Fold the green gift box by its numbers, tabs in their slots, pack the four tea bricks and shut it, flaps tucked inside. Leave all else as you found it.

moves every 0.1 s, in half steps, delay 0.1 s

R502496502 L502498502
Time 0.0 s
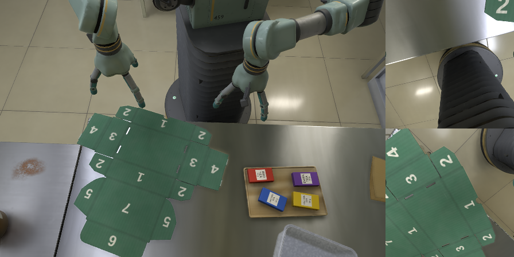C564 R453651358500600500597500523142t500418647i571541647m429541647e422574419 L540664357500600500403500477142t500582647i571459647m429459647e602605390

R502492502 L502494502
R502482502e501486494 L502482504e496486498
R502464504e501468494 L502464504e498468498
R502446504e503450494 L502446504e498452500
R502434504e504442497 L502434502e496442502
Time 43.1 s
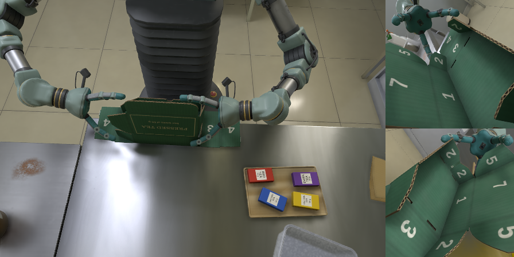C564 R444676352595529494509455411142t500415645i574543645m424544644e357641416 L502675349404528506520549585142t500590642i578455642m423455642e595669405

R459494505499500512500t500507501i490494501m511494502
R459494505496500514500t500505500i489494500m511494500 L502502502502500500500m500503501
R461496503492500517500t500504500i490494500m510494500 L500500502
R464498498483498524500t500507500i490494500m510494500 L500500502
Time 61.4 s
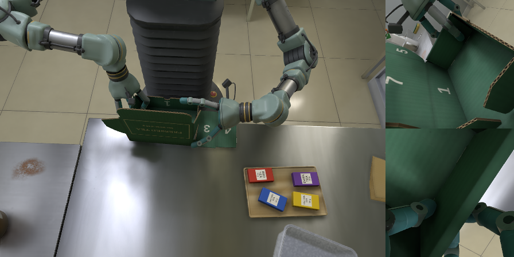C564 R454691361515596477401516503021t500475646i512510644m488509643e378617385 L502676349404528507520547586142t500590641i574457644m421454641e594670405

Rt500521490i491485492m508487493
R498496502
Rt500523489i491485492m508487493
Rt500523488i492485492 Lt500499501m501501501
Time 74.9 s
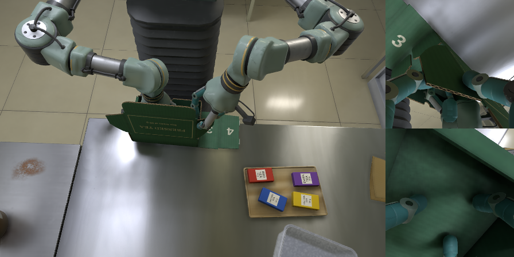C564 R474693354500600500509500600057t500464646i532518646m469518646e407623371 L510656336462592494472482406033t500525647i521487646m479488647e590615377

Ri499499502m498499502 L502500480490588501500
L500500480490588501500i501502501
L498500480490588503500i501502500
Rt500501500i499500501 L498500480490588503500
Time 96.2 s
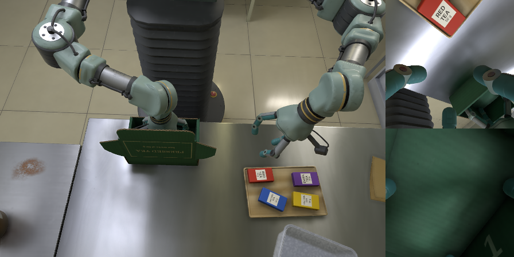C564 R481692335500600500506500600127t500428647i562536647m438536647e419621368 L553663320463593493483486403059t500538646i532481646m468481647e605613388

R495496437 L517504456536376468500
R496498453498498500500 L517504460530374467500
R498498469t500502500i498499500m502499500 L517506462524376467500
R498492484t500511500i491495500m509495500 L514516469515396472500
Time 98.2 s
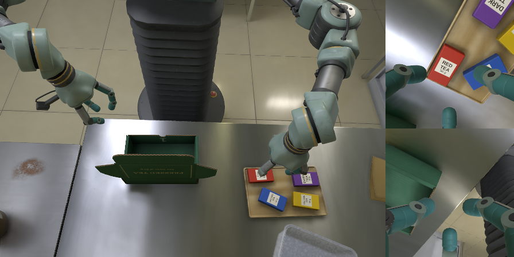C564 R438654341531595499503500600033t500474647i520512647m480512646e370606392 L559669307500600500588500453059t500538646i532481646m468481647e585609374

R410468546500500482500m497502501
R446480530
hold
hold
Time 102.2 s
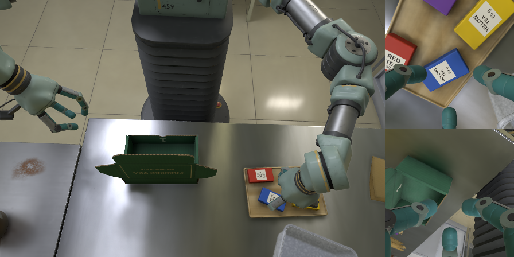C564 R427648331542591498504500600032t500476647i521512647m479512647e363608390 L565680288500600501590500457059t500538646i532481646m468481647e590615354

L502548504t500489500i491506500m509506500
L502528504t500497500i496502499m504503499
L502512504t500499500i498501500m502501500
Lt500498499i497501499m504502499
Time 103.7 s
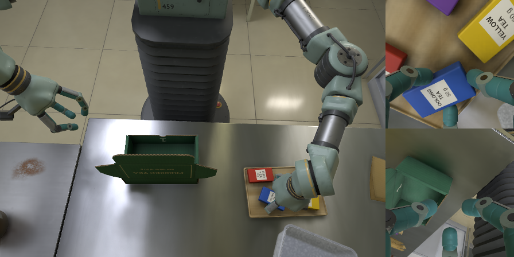C564 R427649331542591498504500600032t500476647i521512647m479512647e363608390 L565688288500600501591500459044t500529646i526486646m473486646e590620354

L450410581500530500500
L424432610500542500500i486506495m515507494
L401450623502550500500
L379462618502554500500
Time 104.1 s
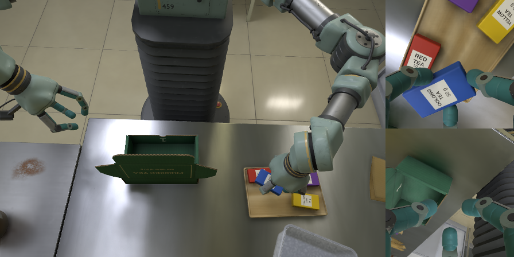C564 R427648331542591498504500600032t500476647i521512647m479512647e363608390 L560675296500600500587500450044t500529646i526486646m473486646e597611358

L359474604502556500500
L343486586500556500500
L331494564500556500500
L326496543498554500500
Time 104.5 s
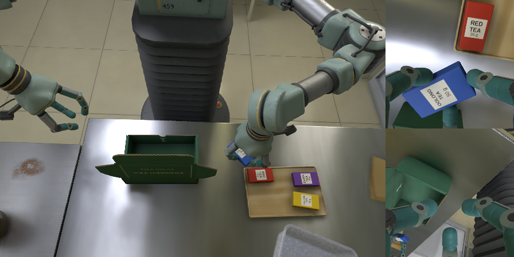C564 R427648331542591498504500600032t500476647i521512647m479512647e363608390 L536669316501600499564499423043t500529646i526486646m474485646e594608356

L322498521498554500500i485505495
L322498507496554502500
L321500497494554501500
L324502493492552499500
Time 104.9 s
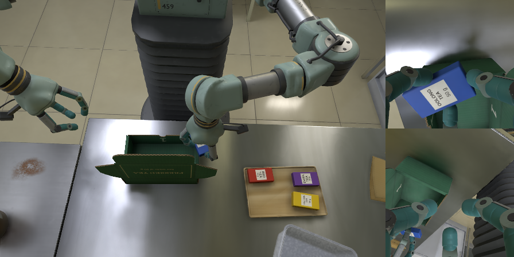C564 R426649331542591498504500600032t500476647i521512647m479512647e363608390 L506669321501600498537498407043t500529646i526485646m473485646e572607347

L330508492492550499500
L354518492494542499500
L404534493496528500500
R504496502 L454542495
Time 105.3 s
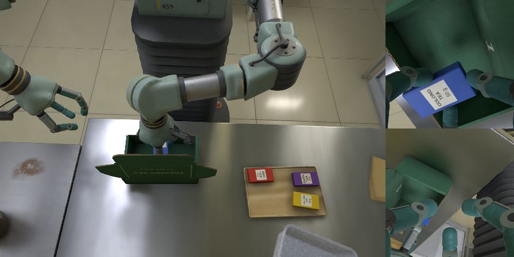C564 R426649331542591498504500600032t500476647i521512647m479512647e363608390 L477670320501600494508494400043t500529646i526485646m473485646e544607344

L489532495498506502500
hold
hold
hold
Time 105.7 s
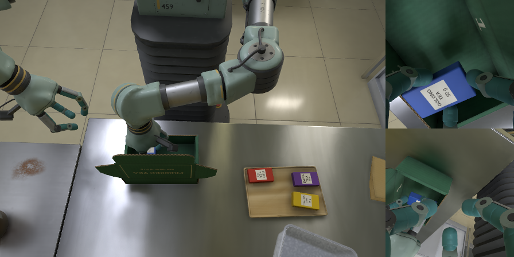C564 R427648331542591498504500600032t500476647i521512647m479512647e363608390 L471676318500600493501493400043t500529646i526485646m473485646e538610344

hold
L502518500500498500500
L502542498i485505495m516506494
L503564494500496500500
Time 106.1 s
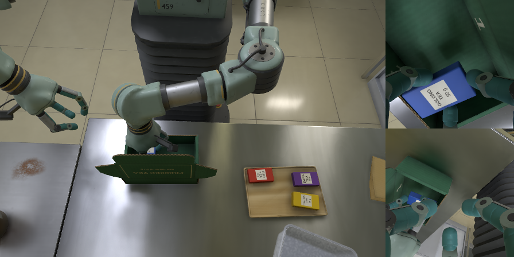C564 R426648331542591498504500600032t500476647i521512647m479512647e363608390 L471676318500600493501493400043t500529646i526485646m473485646e538611344

L503572492
L502562496
L502546498
L502524502
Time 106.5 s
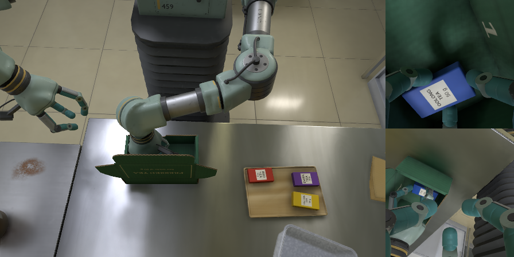C564 R427649331542591498504500600032t500476647i521512647m479512647e363608390 L471688317500600493503493400043t500528646i526485646m473485646e537618344

hold
hold
L504500502
hold
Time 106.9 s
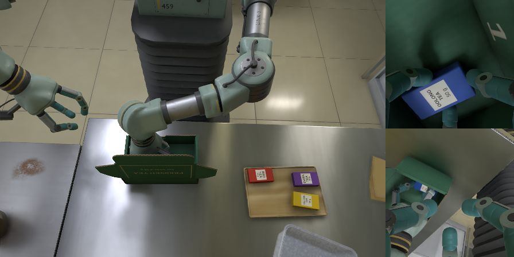C564 R427648331542591498504500600032t500476647i521512647m479512647e363608390 L471691317500600493503493400043t500529646i526485646m474485646e536620345

hold
L503502504t500496499i492502498m508503498
L503502506t500501500i499500500m501500500
Lt500501500i501499500m499499500
L503498504t500502500i502498500m498498500
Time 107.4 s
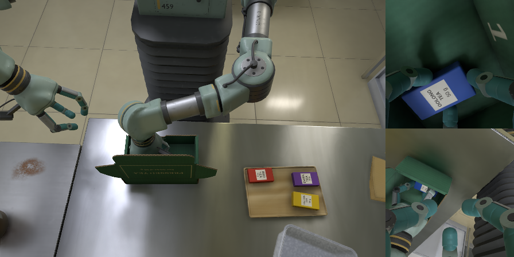C564 R426648331542591498504500600032t500476647i521512647m479512647e363608390 L471691317500600493503493400045t500530646i527485646m473485646e537621345

L502490504t500503500i503498500m497498500
L504480502t500505500i504497500m496497500
L516458504t500505500
L536436506t500504500
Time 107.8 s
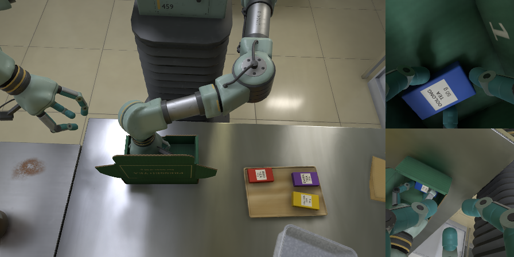C564 R426649331542591498504500600032t500476647i521512647m479512647e363608390 L471691317500600493503493400051t500533646i529484646m470484646e537620345

L567410510t500503500m500499500e569450494
L597394516
L629404518502500500500t500500501
L651426518506500501500t500499500
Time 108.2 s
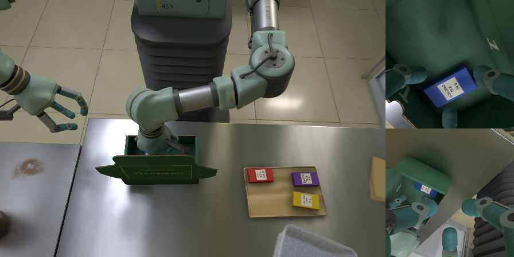C564 R426648331542591498504500600032t500476647i521512647m479512647e363608390 L477681318500600493503493400059t500538646i532482646m468481646e547612344

L667458518508502499500i500500501
L673480517510506499500
L674494507510520499500
L672502494508538499500
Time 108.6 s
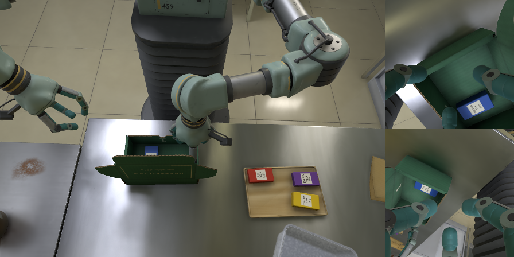C564 R427648331542591498504500600032t500476647i521512647m479512647e363608390 L506669321500600496502496400058t500537647i532482647m468481646e572605347

L666508480506562499500
L663512469502582498500
L660514461500594498500
L660514459500600500500
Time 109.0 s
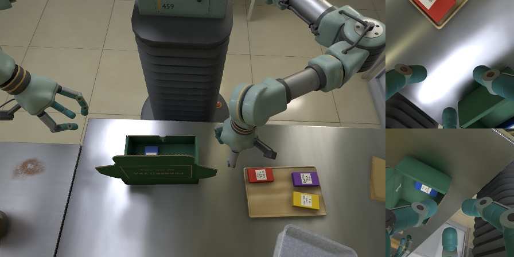C564 R427648331542591498504500600032t500476647i521512647m479512647e363608390 L534670318500600500473500404058t500537647i532482647m468481646e593604356

L660514459500602500500
L660516461500604500500
L657516465498602500500
L649514468498596500500
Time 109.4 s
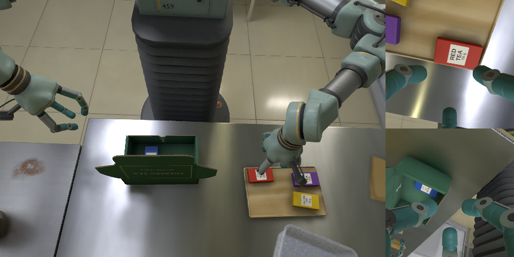C564 R427648331542591498504500600032t500476647i521512647m479512647e363608390 L561673311500600501424500435058t500537647i532482647m468481646e606603365

L624512475498578498500
L593506481500558498500
L552502490500536498500
L525500497
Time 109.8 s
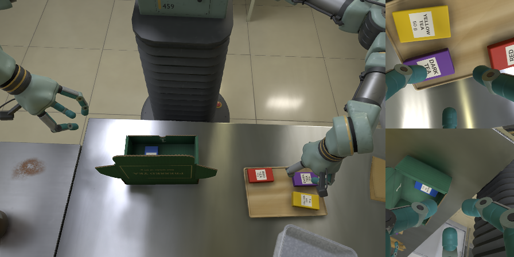C564 R427648331542591498504500600032t500476647i521512647m479512647e363608390 L581675306500600500404500473058t500537647i532482647m468481646e611603369

hold
hold
hold
hold
hold
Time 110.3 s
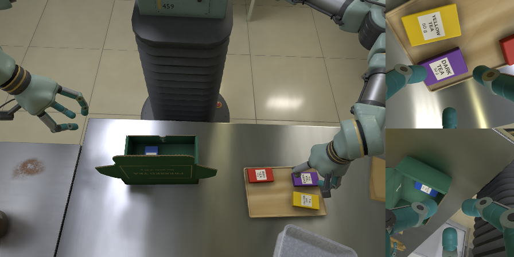C564 R427648331542591498504500600032t500476647i521512647m479512647e363608390 L586676305500600500401500484058t500537647i532482647m468481646e611604370

L498498502
hold
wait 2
L498516502500510500500
L498536502500520500500
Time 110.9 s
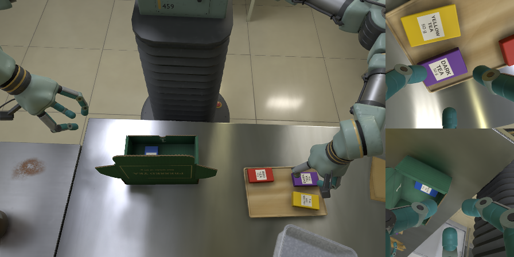C564 R427648331542591498504500600032t500476647i521512647m479512647e363608390 L586676305500600500401500484058t500537647i532482647m468481646e611604369

L498558502500522500500
L500568502498518500500
L500560502
L500546504500506502500t500496500i496502500m503502500
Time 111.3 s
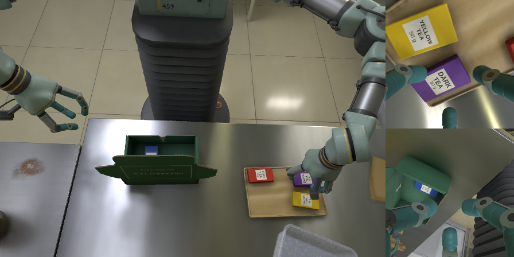C564 R427648331542591498504500600032t500476647i521512647m479512647e363608390 L586686304500600500400500496058t500537647i532482647m468481646e611608368

L500528504t500489500i495503500m509506500
L500516502i495503500
L500506502498500500500t500495500i495503500m504502500
Lt500499499i495502498m503501499
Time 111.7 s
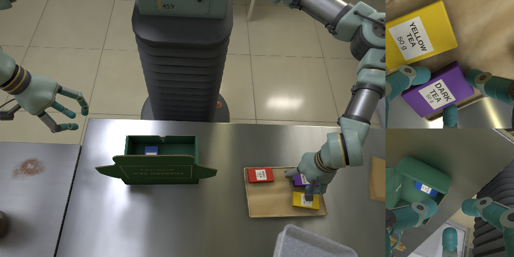C564 R427648331542591498504500600032t500476647i521512647m479512647e363608390 L585691305499600500400500498045t500528647i528484647m473485647e610612368

Lt500495498i490505497m509504497
L502500502t500491496i486508494m514507494
Li485508494m514507494
Lt500491497
Li486506495
Lm514505495
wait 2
L502498502
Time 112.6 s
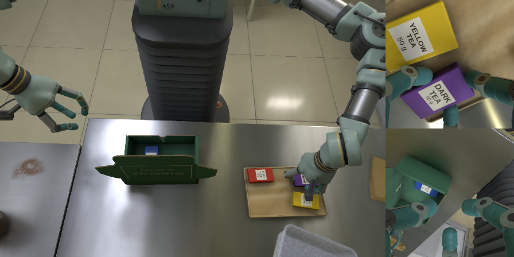C564 R427648331542591498504500600032t500476647i521512647m479512647e363608390 L586691304500600500400500497042t500527646i527486646m474486646e611612368

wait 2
L502482502
L500464504
L489432505500492500500
L471410509500482500500
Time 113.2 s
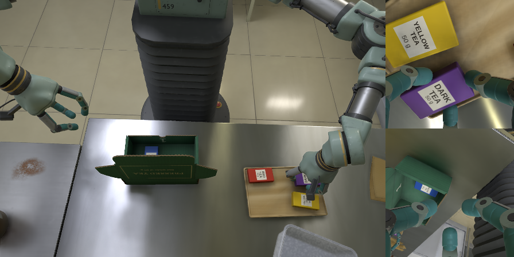C564 R427648331542591498504500600032t500476647i521512647m479512647e363608390 L586688305500600500400500497042t500527646i527485646m474486646e611611368

L429416518500454500500
L388440527500426500500
L359464535502406500500
L344472540500396500500t500492497i485505495
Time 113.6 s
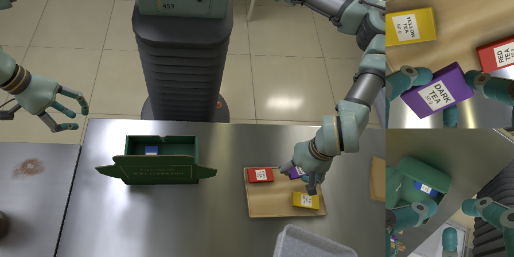C564 R427648331542591498504500600032t500476647i521512647m479512647e363608390 L574676307500600500405500469042t500527646i527485646m474486646e610604368

L344476542500392500500
L344476544500390500500
L347476546500390500500
L347476546500390500500
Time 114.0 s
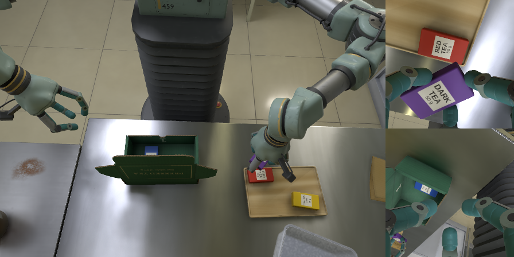C564 R427648331542591498504500600032t500476647i521512647m479512647e363608390 L550673313500600500434500425042t500527646i527485646m474486646e601604361

L346478542500400502500
L341482533498416502500
L336488521496442502500
L334494508492464501500
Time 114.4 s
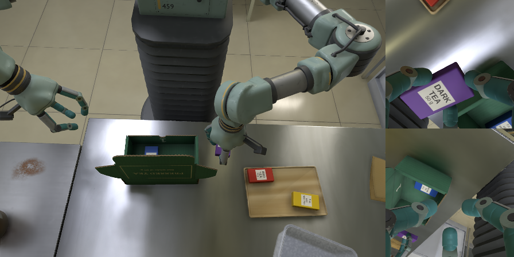C564 R427648331542591498504500600032t500476647i521512647m479512647e363608390 L521669320500600499491499400042t500527645i527485646m474486646e587605353

L335502496490482501500
L348514492490492501500
L390530491
L440542493496500502500
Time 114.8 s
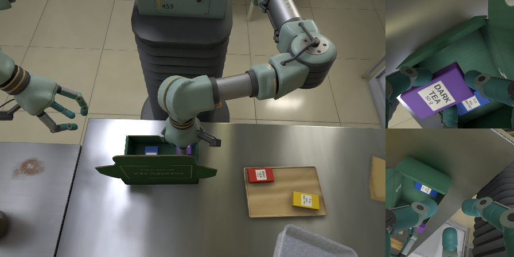C564 R426649331542591498504500600032t500476647i521512647m479512647e363608390 L493671319501600494503494400042t500527645i527485646m474486646e563606345

L481536494
L500522498i485506495m515505495
hold
hold
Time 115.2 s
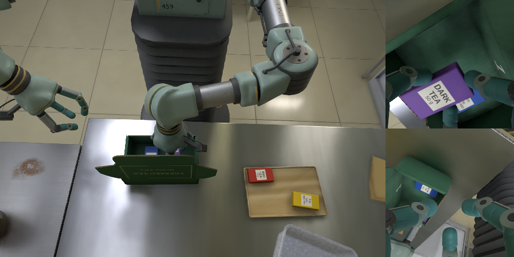C564 R427648331542591498504500600032t500476647i521512647m479512647e363608390 L489676318501600493503493400042t500527645i527485646m474486646e555610344

hold
L500518500
L500540496
L503564490
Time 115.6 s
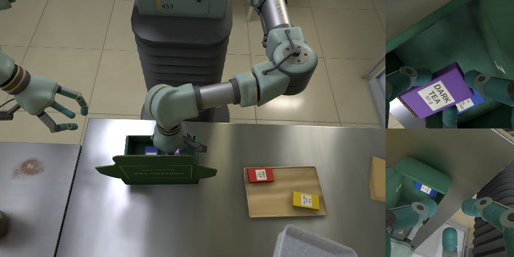C564 R426648331542591498504500600032t500476647i521512647m479512647e363608390 L488677318500600493502493400042t500526645i527485646m474485646e555611344

L503570488
L503562492
L502544498
L502524500
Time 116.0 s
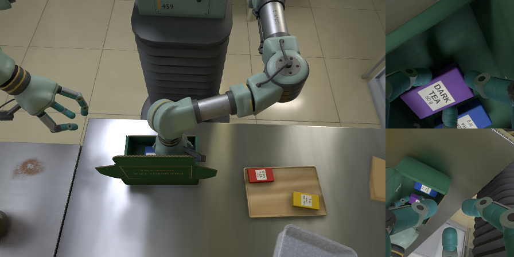C564 R427649331542591498504500600032t500476647i521512647m479512647e363608390 L488689316501600493502493400042t500526645i527485646m474485646e554618344

hold
L502502502
Lt500493498i484505494m515505495
hold
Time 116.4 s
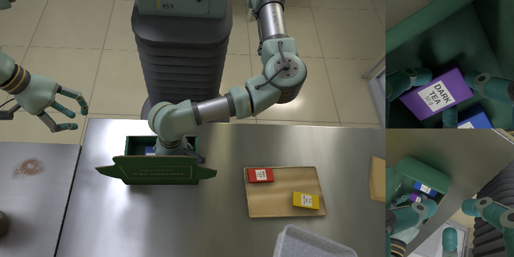C564 R426648331542591498504500600032t500476647i521512647m479512647e363608390 L488691316500600493502493400042t500527646i527485646m474486646e554620344

hold
L502500504t500496499i492503498m508502498
Lt500500499i500500501m501500500
Lt500501499i501499500m499499500
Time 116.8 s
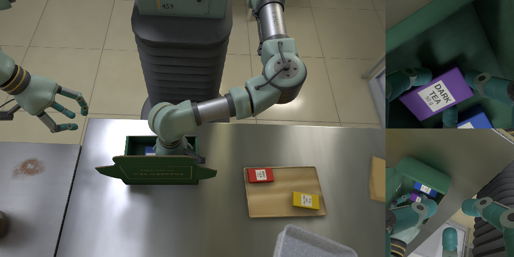C564 R426648331542591498504500600032t500476647i521512647m479512647e363608390 L488692316500600493502493400043t500528646i527485646m474486646e554621344

L502498504t500502500i502498500m498498500
L502490504t500504500i502498500m497498500
L500480504t500508500i504497500m495497500
L485456504t500509500
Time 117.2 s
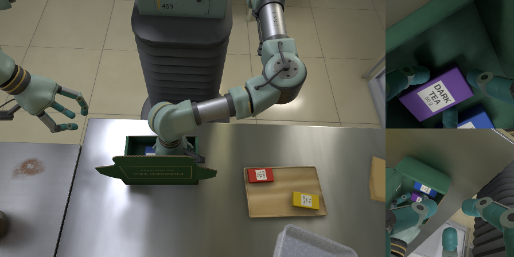C564 R426648331542591498504500600032t500476647i521512647m479512647e363608390 L488691317501600493503493400049t500531646i530483647m471484646e554621344

L467434506t500508501i502498500
L433404508t500505501
L420390511500496500500
L476404515502482502500t500499500
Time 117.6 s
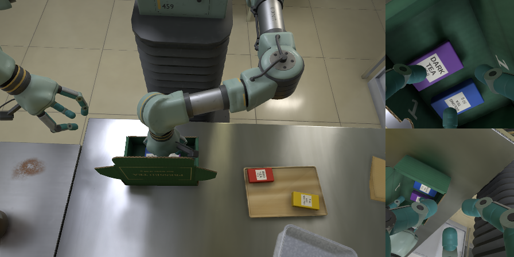C564 R427648331542591498504500600032t500476647i521512647m479512647e363608390 L483683317500600493503493400060t500540647i532481647m468482646e550615344

L560432517504464502500t500497500
L639464517506452503500
L675482515508446503500
L684492512508446503500
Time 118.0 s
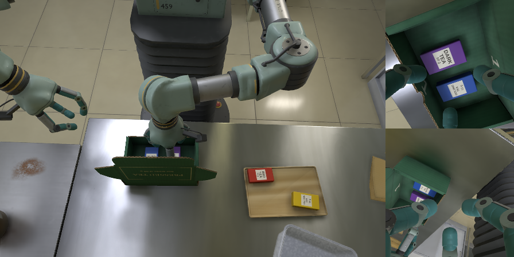C564 R426649331543590498504500600032t500476647i521512647m479512647e363608390 L486670319501600495518495402059t500538647i532481647m467482646e554607344

L682496510508446503500
L678496497506446501500
L678496481504444500500
L676498461504444498500
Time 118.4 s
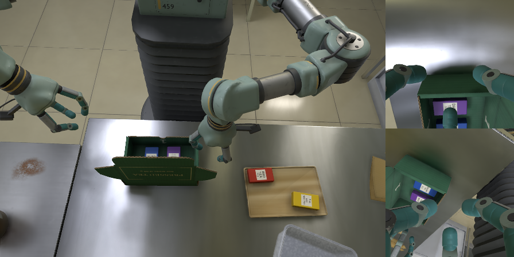C564 R427648331542591498504500600032t500476647i521512647m479512647e363608390 L521669320500600499552499414059t500537647i532481647m467482646e582608350

L674500444502444498500
L669506434502444500500
L666512427500444500500
L662518423500444500500
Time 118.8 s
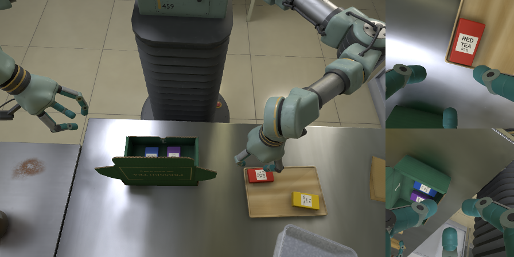C564 R427648331542591498504500600032t500476647i521512647m479512647e363608390 L550669310499600501577501436059t500537647i532481647m467482646e599608359

L661522421498444498500
L656524422498446498500
L648524427498450498500
L620520442498458498500
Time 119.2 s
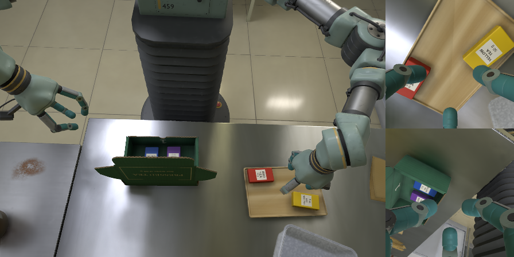C564 R427648331542591498504500600032t500476647i521512647m479512647e363608390 L573673298499600501592501460059t500537647i532481647m467482646e603611362

L588514458498468498500
L549506478
L521500490
hold
